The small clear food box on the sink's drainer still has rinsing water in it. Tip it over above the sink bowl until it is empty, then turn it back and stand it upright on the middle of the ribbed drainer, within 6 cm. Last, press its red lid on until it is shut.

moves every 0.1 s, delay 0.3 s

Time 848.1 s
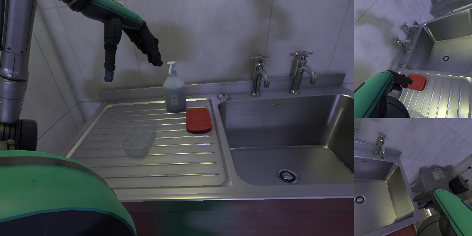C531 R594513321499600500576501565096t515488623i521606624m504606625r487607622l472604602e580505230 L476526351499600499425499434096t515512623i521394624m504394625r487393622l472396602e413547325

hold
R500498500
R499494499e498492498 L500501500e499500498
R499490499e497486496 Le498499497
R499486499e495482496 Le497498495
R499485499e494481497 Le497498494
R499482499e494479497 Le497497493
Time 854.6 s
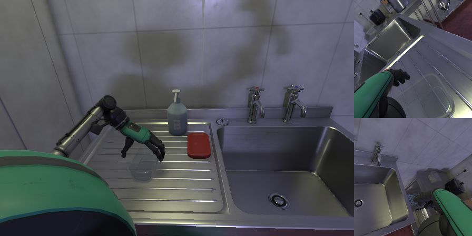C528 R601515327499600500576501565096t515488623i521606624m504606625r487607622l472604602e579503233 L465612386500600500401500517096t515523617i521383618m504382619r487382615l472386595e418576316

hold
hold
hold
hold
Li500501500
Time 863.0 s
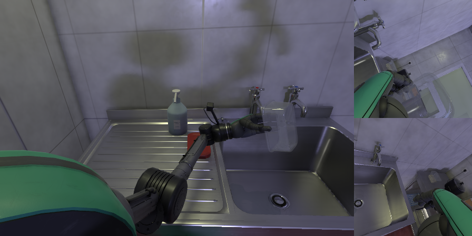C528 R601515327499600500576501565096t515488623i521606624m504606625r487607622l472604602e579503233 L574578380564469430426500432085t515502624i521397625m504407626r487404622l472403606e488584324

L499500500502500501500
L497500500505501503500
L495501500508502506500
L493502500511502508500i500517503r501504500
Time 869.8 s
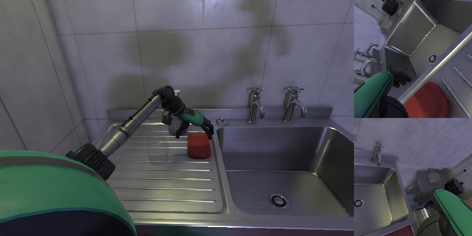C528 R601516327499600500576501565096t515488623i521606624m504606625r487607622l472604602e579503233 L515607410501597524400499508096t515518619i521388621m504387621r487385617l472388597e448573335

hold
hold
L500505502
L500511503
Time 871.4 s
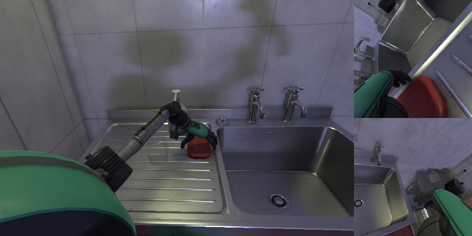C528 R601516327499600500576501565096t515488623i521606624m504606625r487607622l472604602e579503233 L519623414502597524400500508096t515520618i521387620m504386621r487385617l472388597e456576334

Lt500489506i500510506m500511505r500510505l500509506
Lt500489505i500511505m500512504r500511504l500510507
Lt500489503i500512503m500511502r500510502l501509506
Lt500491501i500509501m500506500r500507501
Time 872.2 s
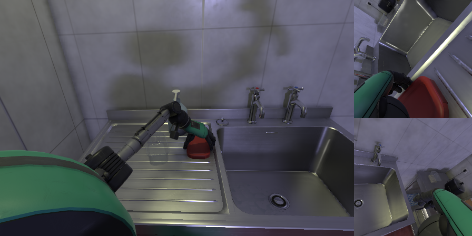C528 R601516327499600500576501565096t515488623i521606624m504606625r487607622l472604602e579503233 L519623414502597524400500508095t515509623i521400625m504399625r487399621l472401605e456576334

hold
Lt501466503i500522501m500513500r500504500l500503501
hold
hold
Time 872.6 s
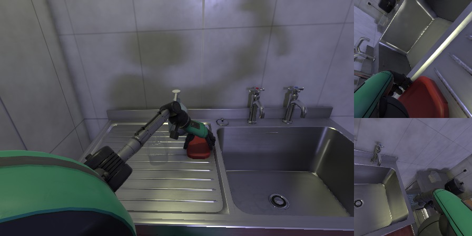C528 R601516327499600500576501565096t515488623i521606624m504606625r487607622l472604602e579503233 L519623414502597524400500508093t515508624i521400626m504399625r487404621l473403606e456576334

Li499520502r500501500
hold
L500497499
L500490497
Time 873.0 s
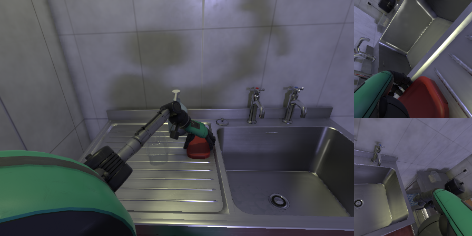C528 R601516327499600500576501565096t515488623i521606624m504606625r487607622l472604602e579503233 L519623414501597525400500508092t515508624i521401625m504400625r487407621l473406607e456576334

L499480495
L499470494
L499464492
L498462491500499500500
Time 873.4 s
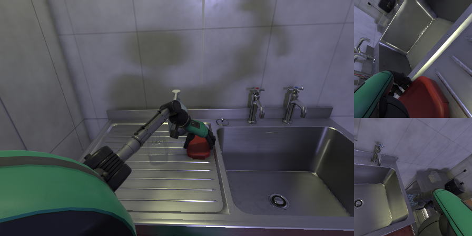C528 R601516327499600500576501565096t515488623i521606624m504606625r487607622l472604602e579503233 L519621413501597525400499508092t515508624i521401625m504400625r487407621l473406607e455576334

L490467491500497501500
L478476490502493503500
L468486489503490505500
L463494489503488506500
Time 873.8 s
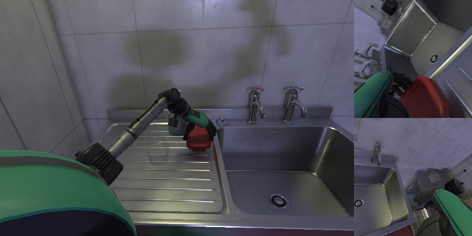C528 R601516327499600500576501565096t515488623i521606624m504606625r487607622l472604602e579503233 L518607410501597525400500507092t515508624i521401625m504400625r487407621l473406607e450574335

L461499490503488506500
L462501492503489506500
L464502493503491505500
R500500500 L467504495502494503500
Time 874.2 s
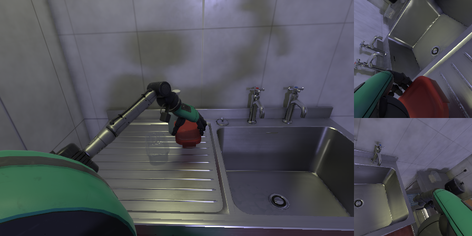C528 R601516327499600500576501565096t515488623i521606624m504606625r487607622l472604602e579503233 L506600406491595529400493493092t515508624i521401625m504400625r487407621l473406607e435571331

L472506497501497502500
L479505499
L487503500
L494502500
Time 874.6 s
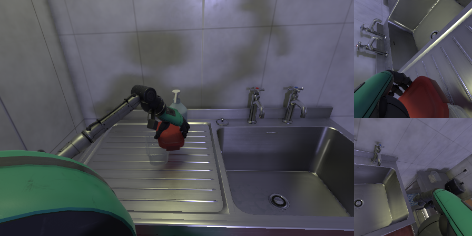C528 R601516327499600500576501565096t515488623i521606624m504606625r487607622l472604602e579503233 L489601403482593531403488480092t515508624i521401625m504400625r487407621l473406607e423571324

hold
hold
hold
L497501496501501501500
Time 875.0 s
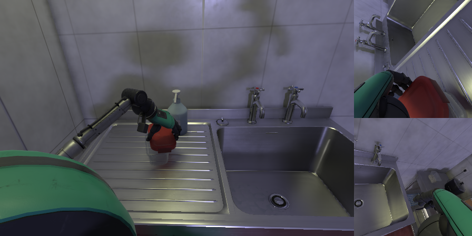C528 R601516327499600500576501565096t515488623i521606624m504606625r487607622l472604602e579503233 L483602403481593532403487479092t515508624i521401625m504400625r487407621l473406607e421573321

L493503492503502502500
L492507493503503502500
L494510495502502502500
L496510499
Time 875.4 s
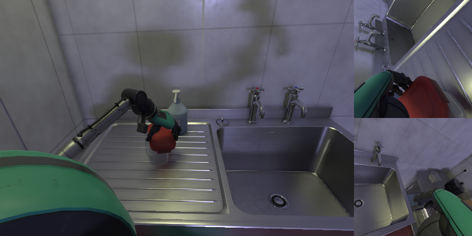C528 R601516327499600500576501565096t515488623i521606624m504606625r487607622l472604602e579503233 L482603403480593532403486479092t515508624i521401625m504400625r487407621l473406607e420573321

L496509502t500467503i500520502r500501500
L495505505
L493501506
L493500505498500499500
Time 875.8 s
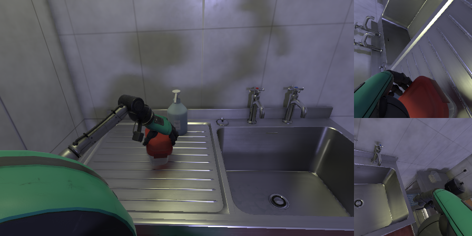C528 R601516327499600500576501565096t515488623i521606624m504606625r487607622l472604602e579503233 L480606401479591536403485481092t515508624i521401625m504400625r487407621l473406607e419576317

L495501504496500498500r500505501
L496502503495501497500
L496502503495500496500
L495502502497500494500
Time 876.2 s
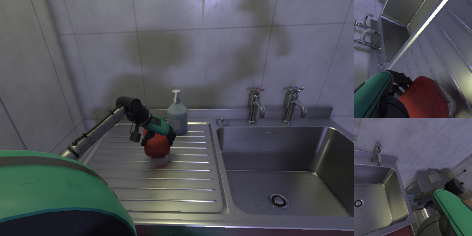C528 R601516327499600500576501565096t515488623i521606624m504606625r487607622l472604602e579503233 L477608403479592534403485481092t515508624i521401625m504400625r487407621l473406607e419576317

L494503500500500492500
L494503499500500493500
L495502500500500495500
L498501501500500497500
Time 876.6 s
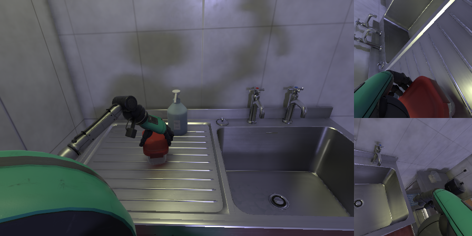C528 R601516327499600500576501565096t515488623i521606624m504606625r487607622l472604602e579503233 L476609404484594529402489483092t515508624i521401625m504401625r487407622l473406607e420576318

Lr501503500
L500501500
hold
hold
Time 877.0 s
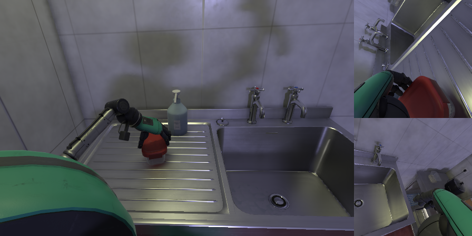C528 R601516327499600500576501565096t515488623i521606624m504606625r487607622l472604602e579503233 L474610404494596529402498483093t515508624i521401625m504401625r487407622l473406607e420579316

L500504500
L500506500
L500508500
L499509500
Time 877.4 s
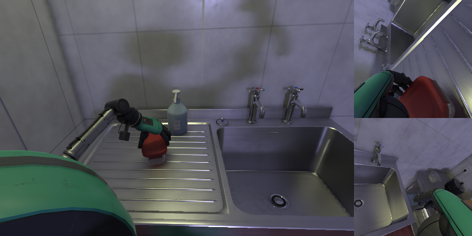C528 R601516327499600500576501565096t515488623i521606624m504606625r487607622l472604602e579503233 L474610404493596529402498483093t515508624i521401625m504400625r488407622l473406607e420579316

L499509501
L499510501
L499511501
Lt503467503r500504500
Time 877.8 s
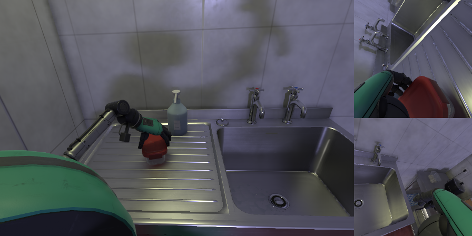C528 R601516327499600500576501565096t515488623i521606624m504606625r487607622l472604602e579503234 L474610405494595529402499483093t513508624i521401625m504400625r488407622l473406607e420580316

L499511501
hold
hold
L499508501t502483503i500510501m500505500r500502500
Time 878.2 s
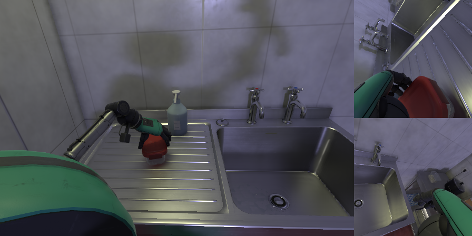C528 R601516327499600500576501565096t515488623i521606624m504606625r487607622l472604602e579503234 L474611405494595530402499482093t513509624i521401625m504401625r487407622l473406607e420580316

L499506501t499500500i500500501m500500501r500499500
Lt500501499i500499500m500499500l500499500
Lt500501499i500499500m500498500r500498500l500498499
L499505500t500502499i500499500m500498500r500497500
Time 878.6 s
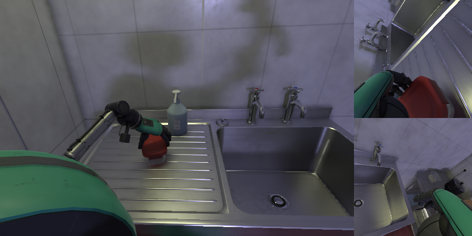C528 R601516327499600500576501565096t515488623i521606624m504606625r487607622l472604602e579503234 L474611405494595530402499483093t513509624i521401625m503401625r487407621l473406607e420580316

L499503500i500498500m500497500r500496500l500498499
L500497499t501508496i500489496m500488497r500485500l500493497
L500489496t501508496i500488495m501489496r501478496l499488494
L501479490t501505497i501491496m501493497r501482495l499488494
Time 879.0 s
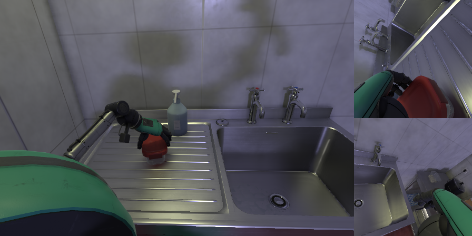C528 R601516327499600500576501565096t515488623i521606624m504606625r487607622l472604602e579503234 L474611404494595530402500483096t513511623i521398625m503398625r487406621l473407608e420580315

L501473482t501501500i500499499r500494497l499488493
L501473472t501499501i500502500r500501500
L501476464
L501478460
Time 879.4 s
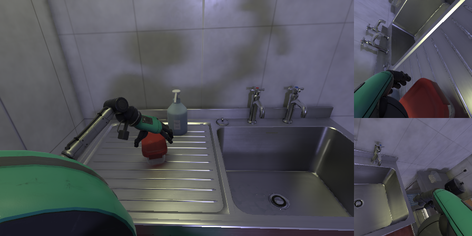C528 R601516327499600499576501565096t515488623i521606624m504606625r487607622l472604602e579503233 L474606402494596529402499483096t514520619i521386620m504387622r488385618l473397603e419580314

L500479459r500501500
L500481462
L501483467
L501487475
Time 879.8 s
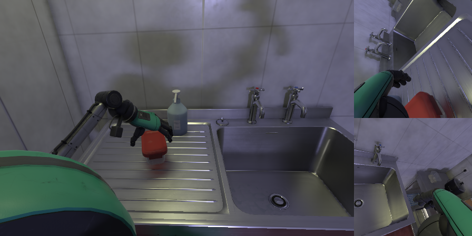C528 R601516327499600500576501565096t515488623i521606624m504606625r487607622l472604602e579503233 L474597390494595529402499483096t515519620i521388620m504387622r488386618l472391599e416582308

L500491483
L500496492
hold
hold
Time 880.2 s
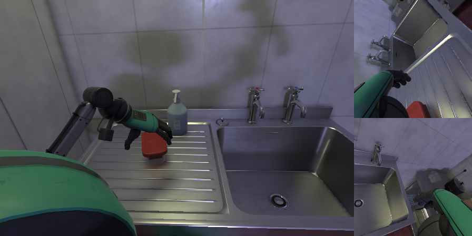C528 R601516327499600500576501565096t515488623i521606624m504606625r487607622l472604602e579503234 L474588374493595529402499482096t515519620i521388620m504387622r488387618l472391599e414586302

hold
hold
hold
hold
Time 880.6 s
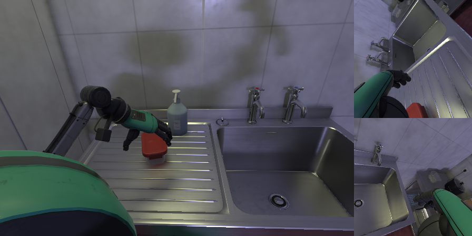C528 R601516327499600500576501565096t515488623i521606624m504606625r487607622l472604602e579503233 L474587372493596529402499483096t515519620i521388620m504387622r488387618l472391599e414586301

hold
hold
hold
hold
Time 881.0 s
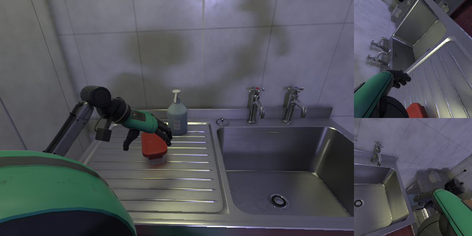C528 R601516327499600500576501565096t515488623i521606624m504606625r487607622l472604602e579503233 L474587372493596529402498483096t515519620i521388620m504387622r488387618l472391599e414586301

hold
hold
hold
hold
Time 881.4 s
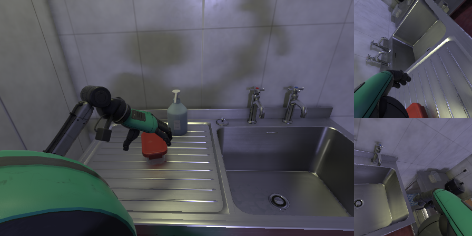C528 R601516327499600500576501565096t515488623i521606624m504606625r487607622l472604602e579503233 L474587372493596529402499483096t515519620i521388620m504387622r488387618l472391599e414586301

hold
hold
hold
hold
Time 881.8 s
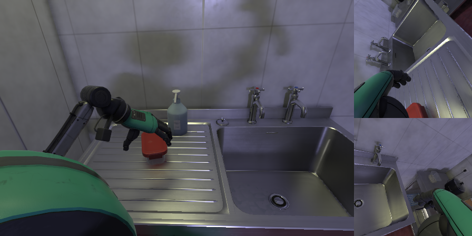C528 R601516327499600500576501565096t515488623i521606624m504606625r487607622l472604602e579503233 L474587372493596529402498483096t515519620i521388620m504387622r488387618l472391599e414586301

done
